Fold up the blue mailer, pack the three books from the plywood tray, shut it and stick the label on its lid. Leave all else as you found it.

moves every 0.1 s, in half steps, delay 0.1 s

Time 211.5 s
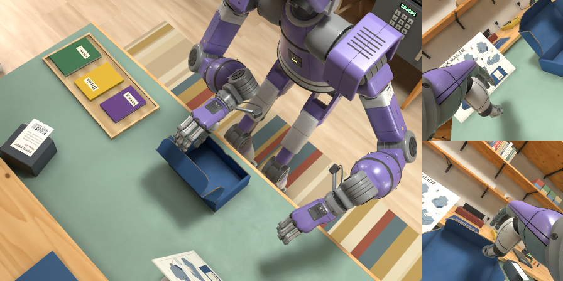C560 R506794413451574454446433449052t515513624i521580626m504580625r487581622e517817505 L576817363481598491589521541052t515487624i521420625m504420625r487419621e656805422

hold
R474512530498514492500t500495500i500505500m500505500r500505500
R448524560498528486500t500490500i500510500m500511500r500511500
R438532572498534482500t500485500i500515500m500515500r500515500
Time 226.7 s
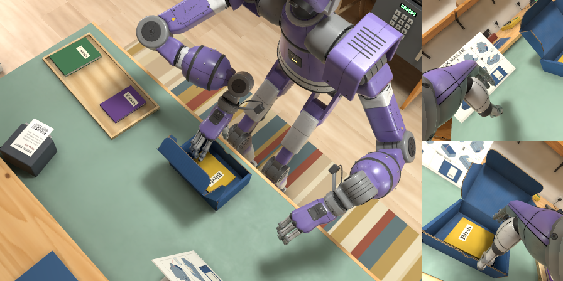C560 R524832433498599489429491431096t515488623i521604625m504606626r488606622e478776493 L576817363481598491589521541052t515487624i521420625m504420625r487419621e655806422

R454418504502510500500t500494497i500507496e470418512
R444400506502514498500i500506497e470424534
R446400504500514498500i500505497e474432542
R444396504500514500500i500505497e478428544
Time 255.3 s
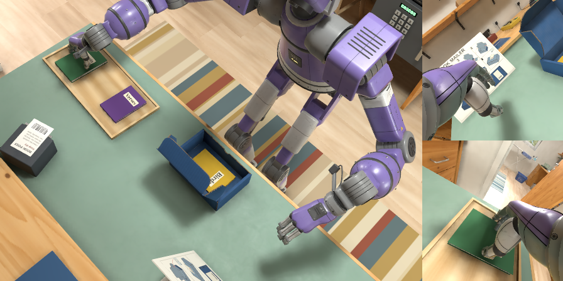C560 R410851527493600497435498576062t515511625i521602626m504575625r488575621e491791552 L576817363481598491589521541052t515487624i521420625m504420625r487419621e655806422

Rm500495500r500495500
Rt500503500m500495500r500495500
Rt500504500m500495500r500495500
Rt500504500m499495500r500495500
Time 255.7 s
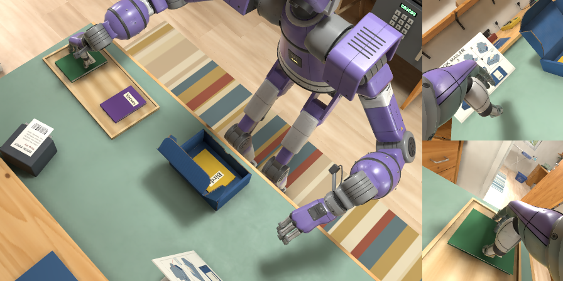C560 R410851527493600497435498576055t515515625i521602626m505569625r488568621e491791552 L576817363481598491589521541052t515487624i521420625m504420625r487419621e655806422

Rt500504500m499495500r500495500
Rt500504500m500495500r500495500
Rt500504500m500494500r500495500
Rt500504500m500494500r500495500
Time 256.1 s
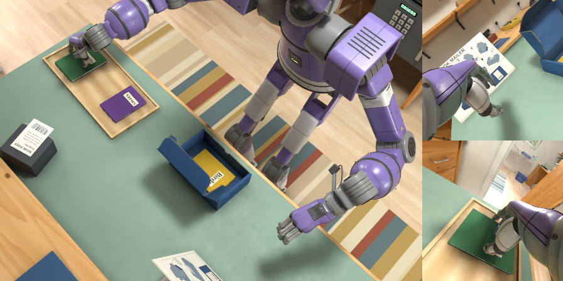C560 R410851527493600497435498576047t515520625i521602626m504562626r488562622e491791552 L576817363481598491589521541052t515487624i521420625m504420625r487419621e655806422

Rt500505500m500494500r500495500
Rt500505500m500494500r500495500
Rt500505500m500494500r500495500
Rt500505500m500495500r500495500
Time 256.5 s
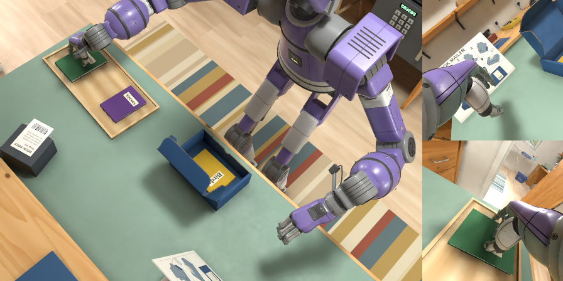C560 R410851527493600497435498576038t515525625i521602626m504555626r488556622e491791552 L576817363481598491589521541052t515487624i521420625m504420625r487419621e655806422

Rt500491500i500487502m500510501r499510501
R498496502504500502500t500484500i500480500m500530501r500529500
R496494502506500504500t500479499i500489499m500537500
Rt500481499i500504497m500525499r501527499
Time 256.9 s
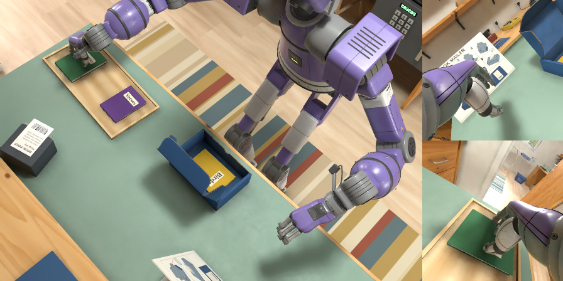C560 R409851527492600498435496576047t515516625i521585628m504571627r487572623e491791552 L576817363481598491589521541052t515487624i521420625m504420625r487419621e655806422

Rt500481499i500515498m500520498r500519500
Rt500482499i500514500m500518499r500518500
Rt500482497i500517497m500520498r500520497
Rt500487496i500513496m500515497r500517496
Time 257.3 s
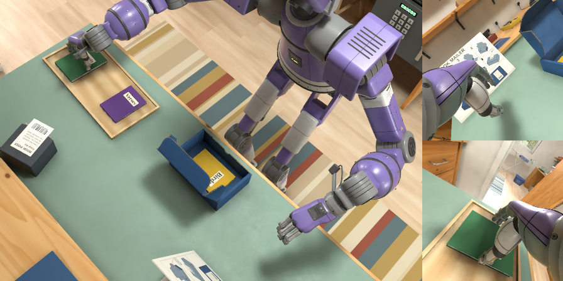C560 R409851527492600499435495576093t515493624i521601626m504600626r488598622e491791552 L576817363481598491589521541052t515487624i521420625m504420625r487419621e655806422

Ri500508496
Ri500505497
hold
hold
R500510500t500499500
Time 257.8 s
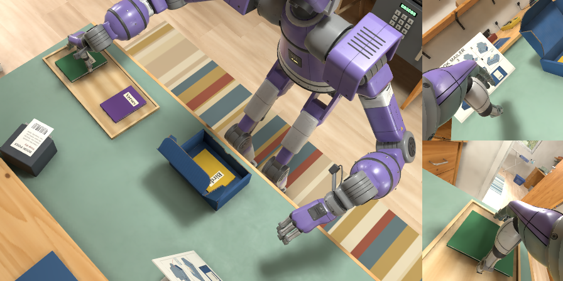C560 R409851527492600499435495576096t515483620i521608623m504612623r488613618e491791552 L576817363481598491589521541052t515487624i521420625m504420625r487419621e655806422

R500520500
R500522500
R500518502
R500512502
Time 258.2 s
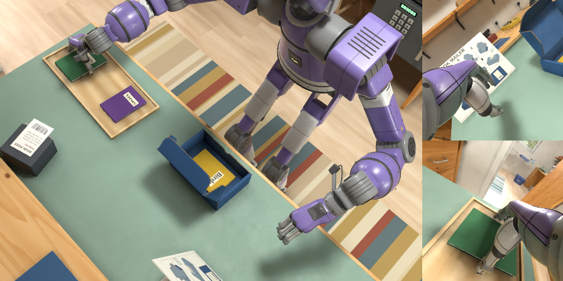C560 R409854527492600499435495576096t515482620i521608623m504612623r488613618e491792551 L576817363481598491589521541052t515487624i521420625m504420625r487419621e655806422

R498508502
hold
R498500502
R498500502
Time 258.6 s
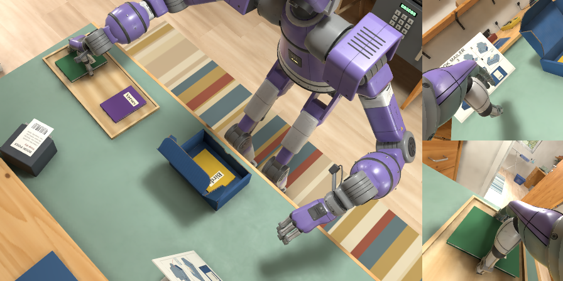C560 R409856528492600499435495576096t515482620i521608623m504612623r488613618e491793550 L576817363481598491589521541052t515487624i521420625m504420625r487419621e655806422

R498500502
hold
hold
Ri501502499m500489502r500489503
hold
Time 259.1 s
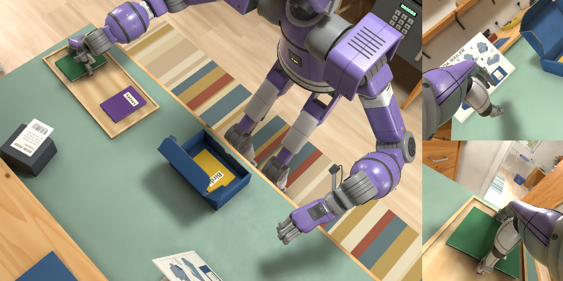C560 R408856528492600499435495576096t515482620i521608623m504611623r488612619e491792550 L576817363481598491589521541052t515487624i521420625m504420625r487419621e655806422

Rm500489502r500489503
Rm500489501r500491501
Ri500503499m501489501r500493501
Rm501489500r500492501
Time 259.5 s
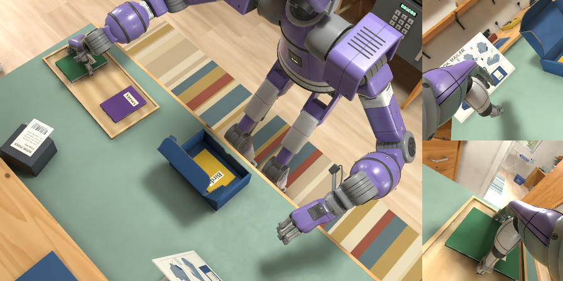C560 R408855528492600499435495576096t516481620i521606624m504599625r488599622e491792550 L576817363481598491589521541052t515487624i521420625m504420625r487419621e655806422

Rm501489500r500491501
Ri501500500m501489500r500491501
Rm500489500r500492500
Ri500498501m500489500
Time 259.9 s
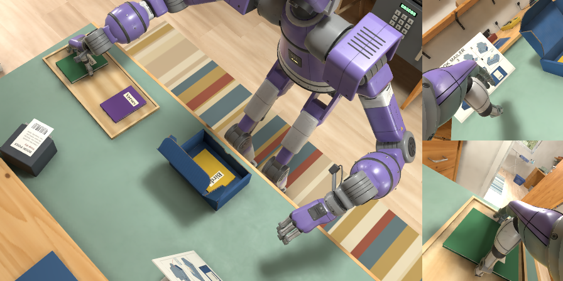C560 R408855528491600500435495576096t517478619i522608623m504595625r487594622e491792550 L576817363481598491589521541052t515487624i521420625m504420625r487419621e655806422

Ri499498500r500494500
hold
Rt500501500i499498501m500506500r500506500
Ri500503499m500510499r500508499
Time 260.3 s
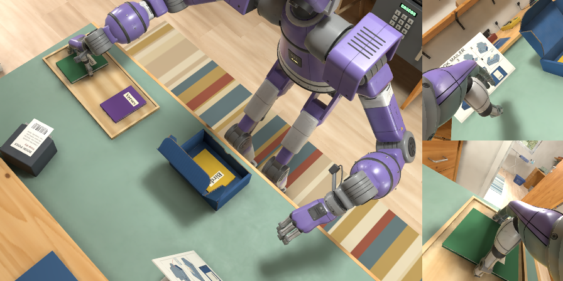C560 R408855528491600500435495576096t518478619i521603625m504594625r487593622e491792550 L576817363481598491589521541052t515487624i521420625m504420625r487419621e655806422

Ri500503499m500511499r501510498
R500502502500502500500t500500501i500499500m500511499r500505499
Rm500501500r500500501
Ri500498501m500496501
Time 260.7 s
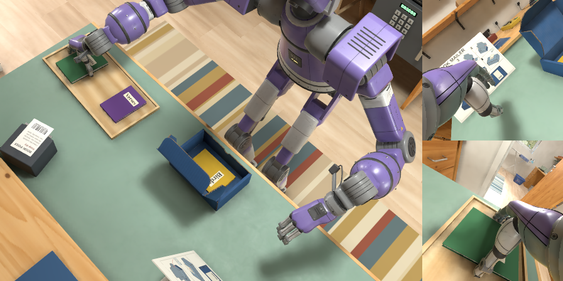C560 R409856528491600500435495576096t518477619i521604625m504606624r487603621e491793550 L576817363481598491589521541052t515487624i521420625m504420625r487419621e655806422

Ri500498501m500493501r500497501
Rt500501500m500495501
Ri500499500m500492500
Ri500502499m500491500
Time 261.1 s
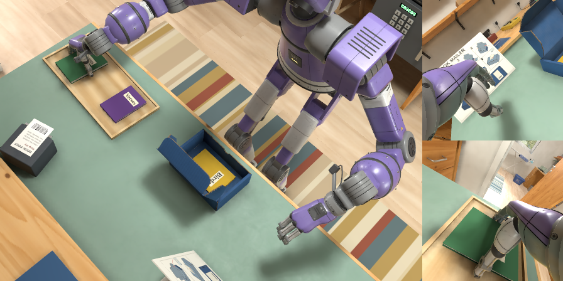C560 R408855528491600500436495576096t518477619i521602625m504601625r487600622e491793550 L576817363481598491589521541052t515487624i521420625m504420625r487419621e655806422

Ri500504499m500490500
Rm500494501
Rm500497501
Rt497498499i501504498m500500501
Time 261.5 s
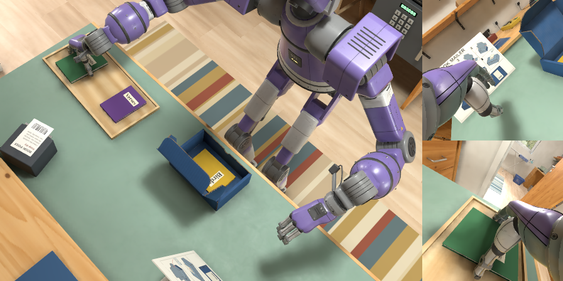C560 R408855528491600500435494576096t518476618i521603625m504596625r487600622e491792550 L576817363481598491589521541052t515487624i521420625m504420625r487419621e655806422

Rt497503502i500502499m501503501
Rm501506500
Ri500503499m501508500
Rt499502501m500508499
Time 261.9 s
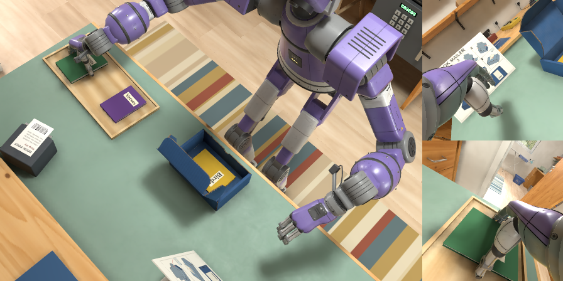C560 R409855528491600500436494576096t515478619i521602625m504599626r487600622e491793550 L576817363481598491589521541052t515487624i521420625m504420625r487419621e655806422

Rm499504499
Rm499499499
Rt499502501i500501500m499495500
Rm500495500
Rt499502501m500495501
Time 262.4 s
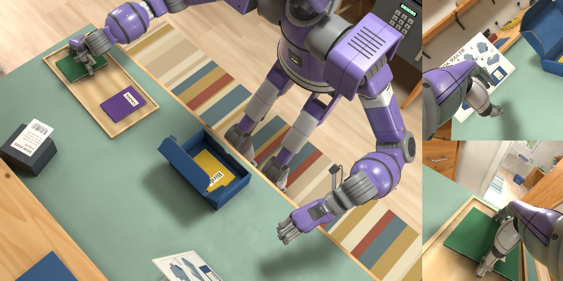C560 R409856528491600500436495576096t515478619i521605625m504603625r487600622e491793550 L576817363481598491589521541052t515487624i521420625m504420625r487419621e655806422

Rt499502501i500498501m501493501
Rt499503501m501493501
Rt499503501m501493501
Rt502513505i501505498m500489500r500497500
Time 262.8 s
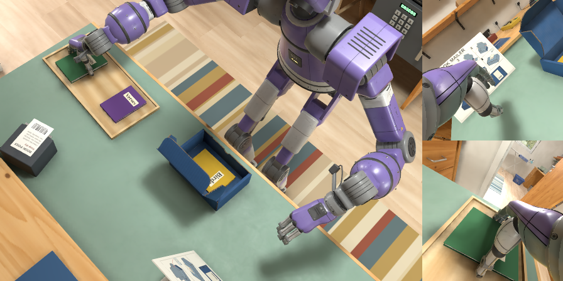C560 R408855528491600500436494576096t514479619i521602625m504598625r487600622e491793550 L576817363481598491589521541052t515487624i521420625m504420625r487419621e655806422

Rt503514505i501505498
Rr500497499
Rt501512504i500505498m500489500r500497499
Rt499510503i500505498r500496500
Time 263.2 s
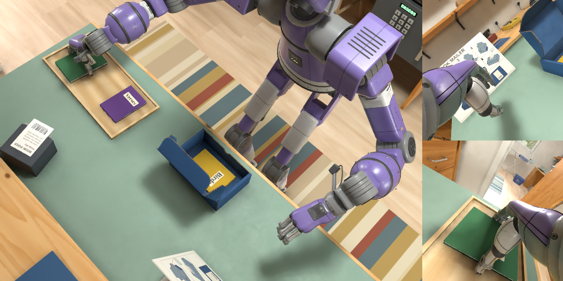C560 R408855528491600500435495576096t517481621i522603625m504598625r487598622e491792550 L576817363481598491589521541052t515487624i521420625m504420625r487419621e655806422

Rt497510503r501494500
Ri500505498r501492500
Rr501490501
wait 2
Rr500497501
Ri501501500r500496501
Rr500494501
Rr501492500
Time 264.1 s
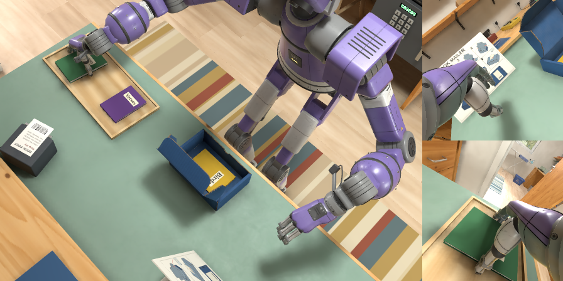C560 R408855528491600500435494576096t517481621i521607624m504598625r487597622e491793550 L576817363481598491589521541052t515487624i521420625m504420625r487419621e655806422

R500502500i500498501
Rr501491500
Rr501490501
hold
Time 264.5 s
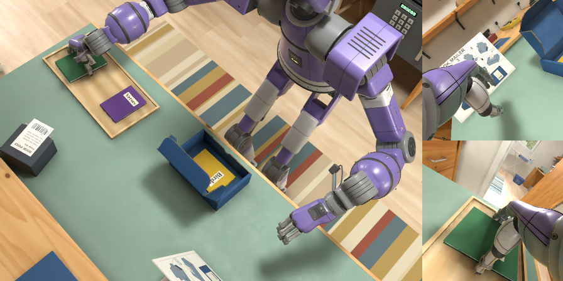C560 R408855528491600500435494576096t517481621i522605625m504598625r487597621e491793550 L576817363481598491589521541052t515487624i521420625m504420625r487419621e655806422

hold
R500498500
R500496500
R500492500
R498486500
R498484500
R500486500
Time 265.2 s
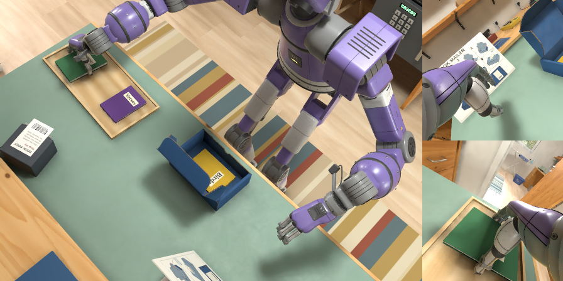C560 R409854528492600500435495576096t517481621i522604625m504597626r487596622e491792551 L576817363481598491589521541052t515487624i521420625m504420625r487419621e655806422

R500490500
hold
hold
R500498500
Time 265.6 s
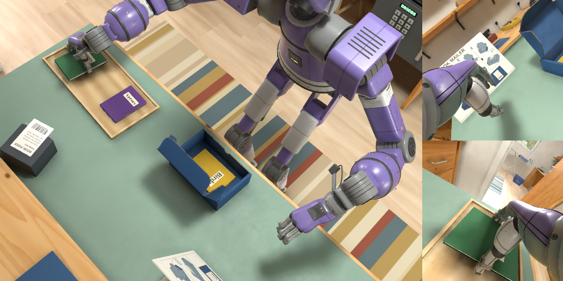C560 R408852528491600500435495576096t517481621i522604625m504597626r487596622e491791551 L576817363481598491589521541052t515487624i521420625m504420625r487419621e655806422

R500496500
R500480500
R500464500
R500446500
R504440498500498500500
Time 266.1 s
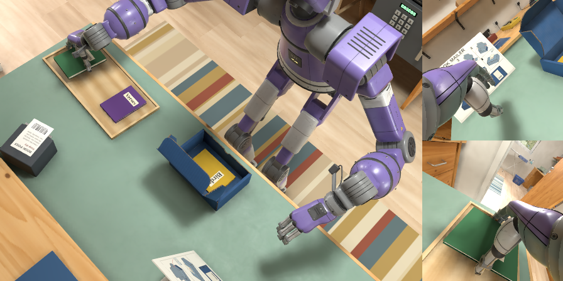C560 R408848528491600500436495576096t517481621i522604625m504597626r487596622e490790553 L576817363481598491589521541052t515487624i521420625m504420625r487419621e655806422

R520446488500492500500
R540462472500484500500e506478534
R558480458500478500500e514482536
R572490448500472500500e518488534
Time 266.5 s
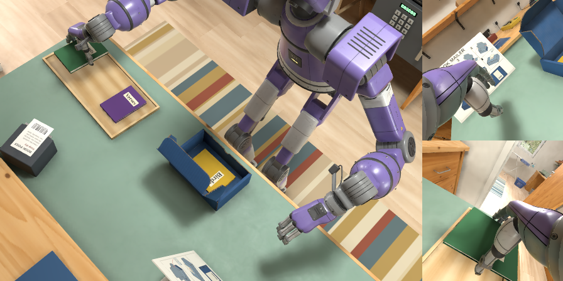C560 R412837525491600499431494572096t517481621i522604625m504597626r487596622e491785558 L576817363481598491589521541052t515487624i521420625m504420625r487419621e655806422

R580496442500470500500e518492530
R580498442500470500500
R580496442500468500500
R580496442498468500500
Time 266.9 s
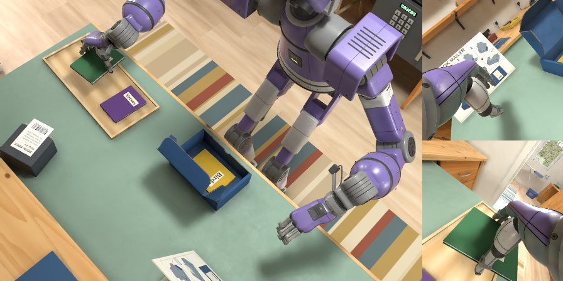C560 R428836514490599498418493556096t517481621i522604625m504597626r487596622e494784565 L576817363481598491589521541052t515487624i521420625m504420625r487419621e655806422

R578496444498470498500
R578498444500470498500e506504502
R580498442500468500500e504506498
R578496442500470500500e504514494
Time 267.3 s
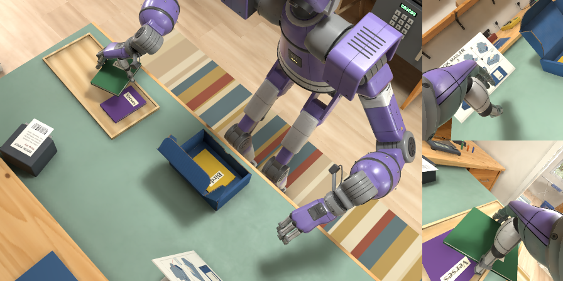C560 R445835501491599495407493536096t517481621i522604625m504597626r487596622e497784567 L576817363481598491589521541052t515487624i521420625m504420625r487419621e655806422

R580496442500470500500e504520490
R578496442500470500500
R578496444500468500500
R578496442498468500500
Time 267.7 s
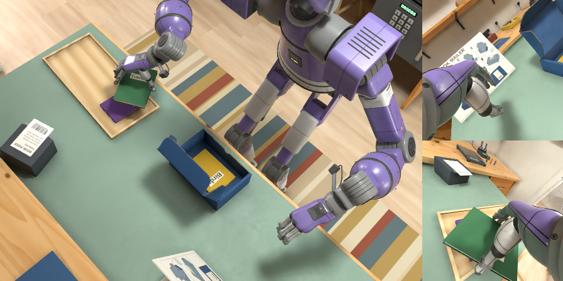C560 R462834489491599494401492515096t517481621i522604625m504597626r487596622e498788564 L576817363481598491589521541052t515487624i521420625m504420625r487419621e655806422

R578496442498470500500
R578496442500470500500
R578496444500470500500e508536462
R578496444500470500500e508534460
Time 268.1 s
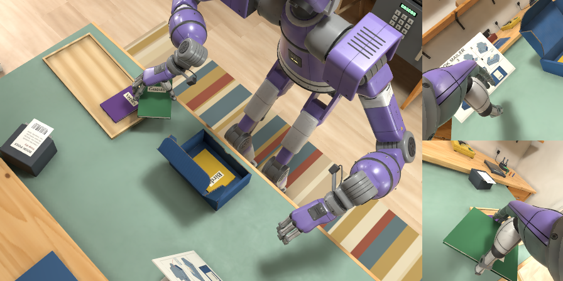C560 R478834476492599491401491492096t517481621i522604625m504597626r487596622e500797558 L576817363481598491589521541052t515487624i521420625m504420625r487419621e655806422

R578496442500468500500e512538454
R578498442500470500500e516538452
R578498442500470500500e518538448
R576496442498470500500e518534446
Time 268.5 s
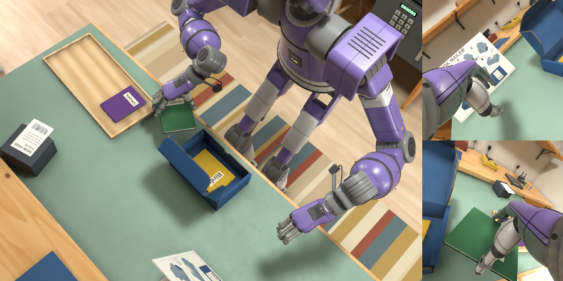C560 R495833464493599490405491470096t517481621i522604625m504597626r487596622e503805548 L576817363481598491589521541052t515487624i521420625m504420625r487419621e655806422

R578496440500468500500e518534442
R574494438500468500500e518530438
R566494430500470500500e514524432
R558494424500470500500e510520428
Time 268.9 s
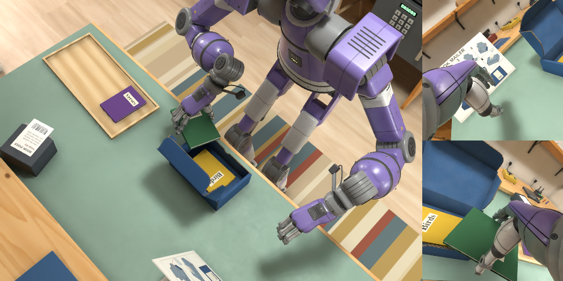C560 R511832451495599489414490449096t517481621i522604625m504597626r487596622e507812535 L576817363481598491589521541052t515487624i521420625m504420625r487419621e655806422

R546496430500474500500e508512434
R538496440500478498500e508508446
R528496458498484498500e504504462
R520498470498488500500
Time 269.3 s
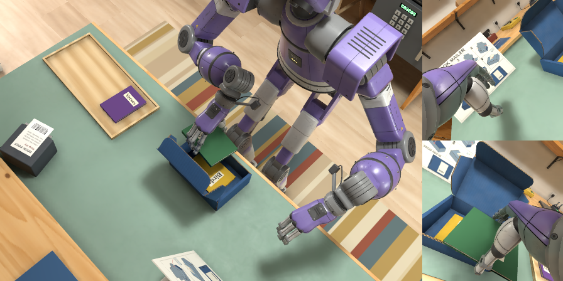C560 R521831436497599489426490434096t517481621i522604625m504597626r487596622e509815521 L576817363481598491589521541052t515487624i521420625m504420625r487419621e655806422

R510500486
hold
R500498500
hold
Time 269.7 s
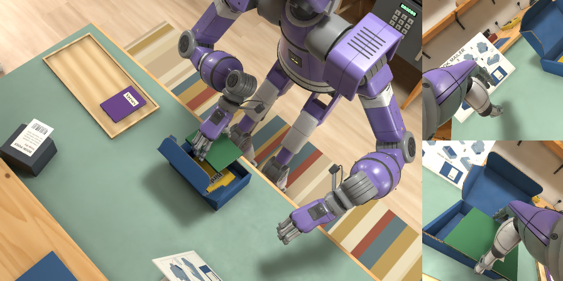C560 R524831432497599488429489430096t517481621i522604625m504597626r487596622e509815517 L576817363481598491589521541052t515487624i521420625m504420625r487419621e655806422

R500500496
R498510476
R498522456498500502500
R498528450
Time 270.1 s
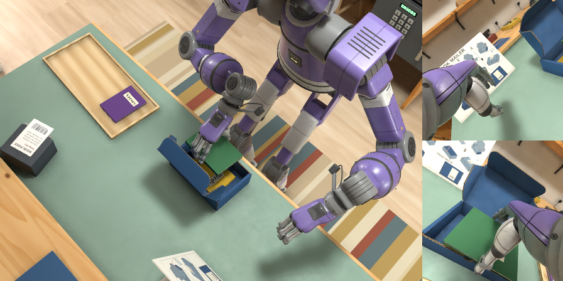C560 R524833429497599488429489430096t517481621i522604625m504597626r487596622e510815516 L576817363481598491589521541052t515487624i521420625m504420625r487419621e655806422

R498530460
R500534476
R500538492
R500538500
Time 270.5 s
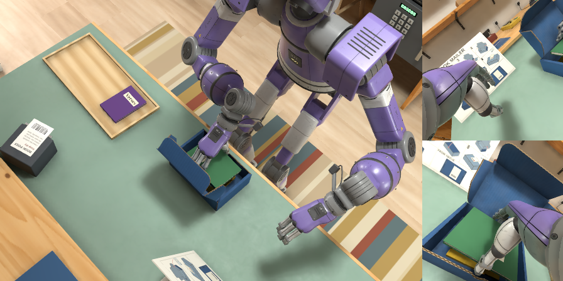C560 R523840422497599487430489430096t517481621i522604625m504597626r487596622e512816512 L576817363481598491589521541052t515487624i521420625m504420625r487419621e655806422

R500538502
R502542502i500502499r500499500e500500514
R500558502r499506499
R500564504498500506500t500508503i500503499
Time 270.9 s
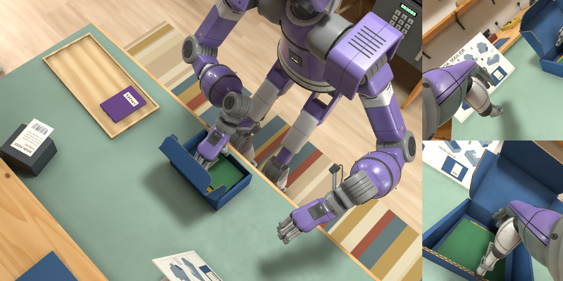C560 R524843421500599488430491429096t514477619i522604625m504587626r488591622e512816513 L576817363481598491589521541052t515487624i521420625m504420625r487419621e655806422

R498500498500500500500
R498500498500500500500i500505498r500504500
Ri500502499r500502500
hold
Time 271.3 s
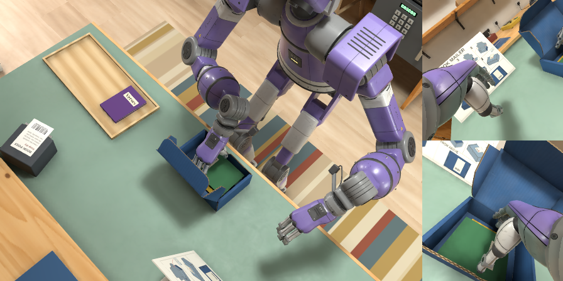C560 R524845421505600492430498428096t514486622i522606624m504587626r487596622e512816511 L576817363481598491589521541052t515487624i521420625m504420625r487419621e655806422

Rr500499500
R502500500t501501501i499499501m500499500
R502502500500500502500t501506502i499494501r500495500
R504504502502500502500t501512502i499489501r500495500
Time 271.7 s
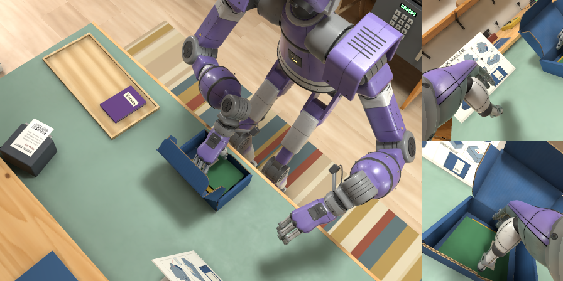C560 R524845421502599489430494429093t515487623i521603625m504586626r487595622e513816512 L576817363481598491589521541052t515487624i521420625m504420625r487419621e655806422

R506506504504502502500t500512501i500488500r500495500
R506506502504502502500t500512500i500490500r500495500
R506504502504500502500t500511500i500492500r500495500
R506504502504500502500t500505500i500496500
